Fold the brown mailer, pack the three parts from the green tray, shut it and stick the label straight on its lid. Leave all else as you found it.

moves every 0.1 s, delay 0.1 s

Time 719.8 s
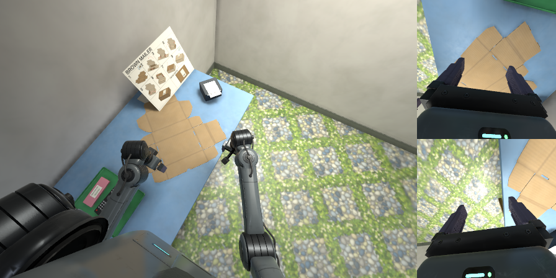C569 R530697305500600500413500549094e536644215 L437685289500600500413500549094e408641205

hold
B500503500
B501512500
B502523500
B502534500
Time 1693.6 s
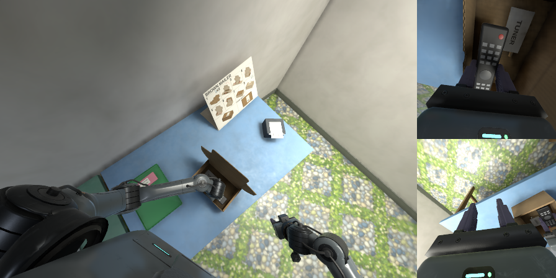C569 R579704230509598515404513475044e604612153 L507740262499600500568501573043e426650253

L499529500
L499519500
L499510501501500500510
L499504500
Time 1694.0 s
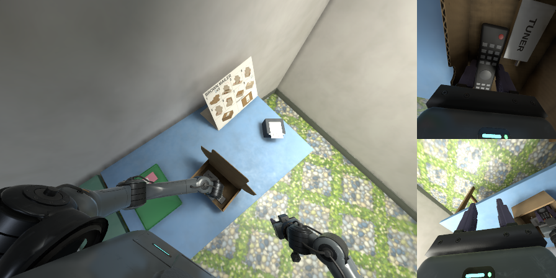C569 R579704230509598515404513475044e604612153 L507751262500600500568500574043e431650256

hold
hold
hold
hold
L500489499
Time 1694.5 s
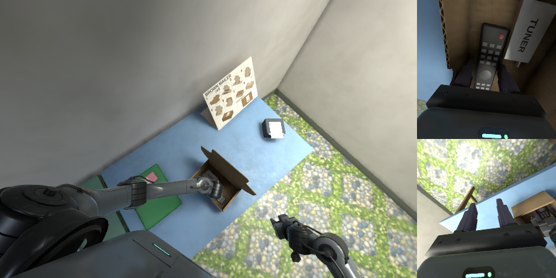C569 R579704230509598515404513475044e604612153 L507751262500600500568500574053e431650257

L500476499
L499463499499500500500
L497453499
L490450499500500500500
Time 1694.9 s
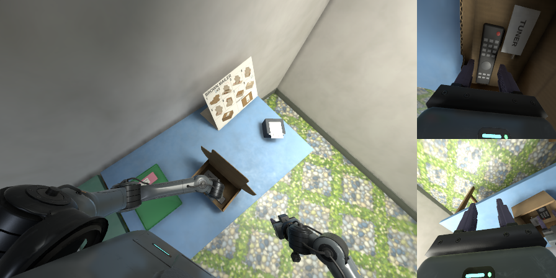C569 R579704230509598515404513475044e604612153 L507738262500600500568500574053e426650254

L480455501
L462473506
L447491509500498501529
L439500509500493501500
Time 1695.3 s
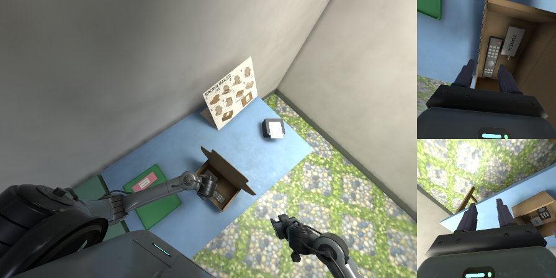C569 R579704230509598515404513475044e604612153 L495723263500600500567500574053e415650243

L440502508500488500500
L440503508500481500500e456481477
L440504508500475500500
L440505507500471500500
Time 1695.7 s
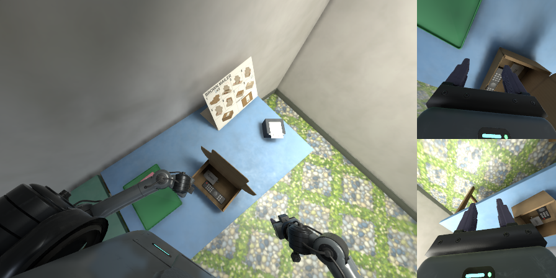C569 R579704230509598515404512475044e604612153 L468724267500600500548500588080e395643234

L441505508500469501500
L441505508500468501500
L441505508500467500500
L441504508501468500500
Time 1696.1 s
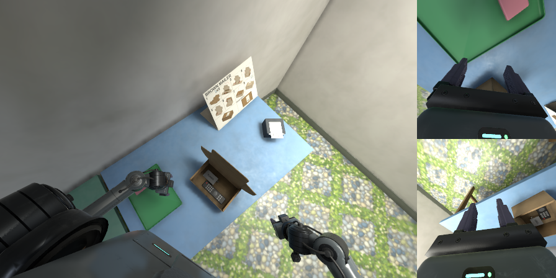C569 R579704230509598515404512475044e604612153 L441726271500600499502501600082e384634220

L441505507501468501500e505490470
L441505508500468501500
L444505507500469500500
L454503506500475500500
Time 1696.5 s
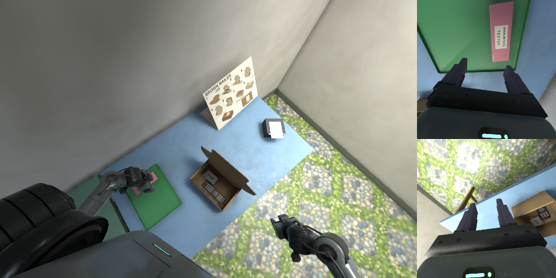C569 R579704230509598515404513475044e604612153 L415728274500600500454500589082e386630206

L468502504500483500500
L484501502500491501500
L495501500
hold
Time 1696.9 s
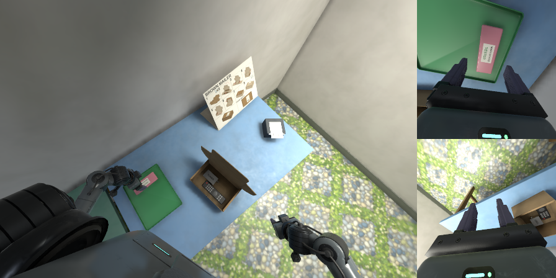C569 R579704230509598515404513475044e604612153 L403729275500600500435500576082e388630204

hold
L499509500500500500497
L498520500
L497530499
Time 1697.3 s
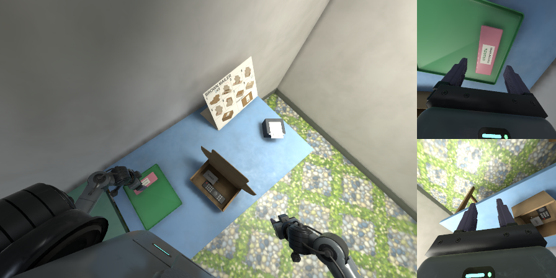C569 R579704230509598515404513475044e604612153 L403732275500600500435500576082e388630204

L497534499
L498532499
L499527500
L500520500
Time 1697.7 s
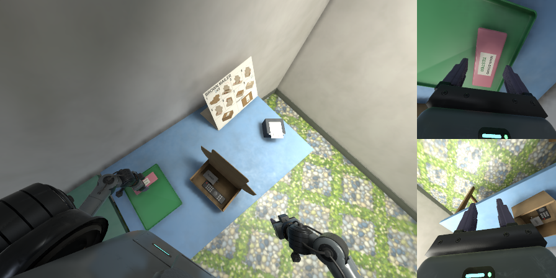C569 R579704230509598515404513475044e604612153 L402746275500600499435500576079e388633210

L500513500
L500506500
hold
hold
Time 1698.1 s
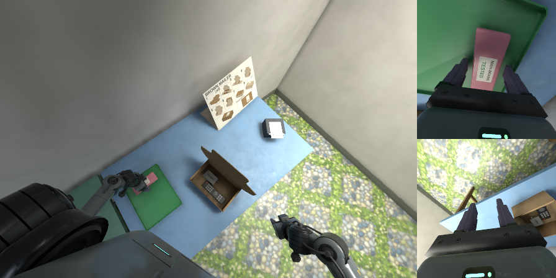C569 R579704230509598515404513475044e604612153 L402751275500600500435500576079e389635213

L500500500500500500493
hold
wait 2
L500500500500500500493
hold
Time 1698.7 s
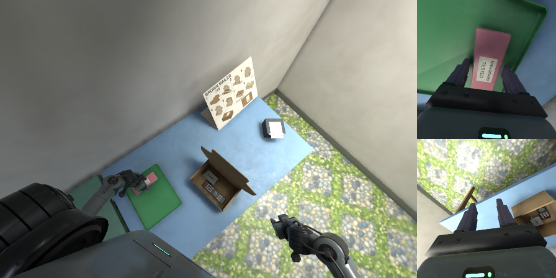C569 R579704230509598515404513475044e604612153 L402751275500600500435500576067e389635213

L500500500500500500493
hold
L500500500500500500493
hold
